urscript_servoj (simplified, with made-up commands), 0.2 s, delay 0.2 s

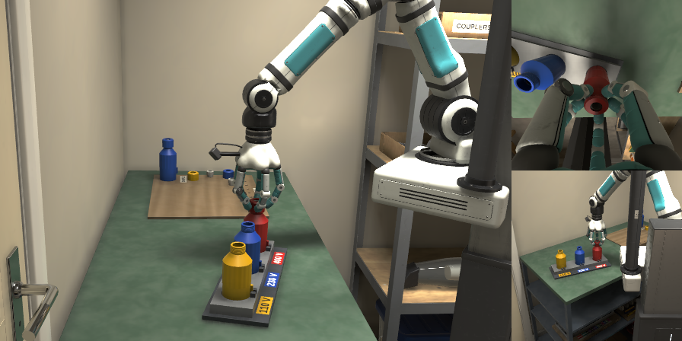R joints -45 22 114 0 44 150, 399 336 148, 0 -1 -100, -27 -96 1, 34, tips 0 -23 146, 22 -4 145, 17 17 146, -13 24 147, -22 -13 146. Torso joints 728. Base. Camera -266 1391 581, 52 -81 -27, -84 -55 4
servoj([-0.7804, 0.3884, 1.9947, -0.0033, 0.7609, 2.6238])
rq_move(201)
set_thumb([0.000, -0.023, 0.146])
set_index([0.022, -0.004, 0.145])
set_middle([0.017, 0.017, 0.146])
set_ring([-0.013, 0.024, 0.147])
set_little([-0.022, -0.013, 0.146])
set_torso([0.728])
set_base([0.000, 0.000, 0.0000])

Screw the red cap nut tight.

servoj([-0.7812, 0.3828, 1.9997, 0.0025, 0.7556, 2.5972])
rq_move(221)
set_index([0.023, -0.003, 0.145])
set_middle([0.017, 0.018, 0.146])
set_ring([-0.014, 0.024, 0.147])
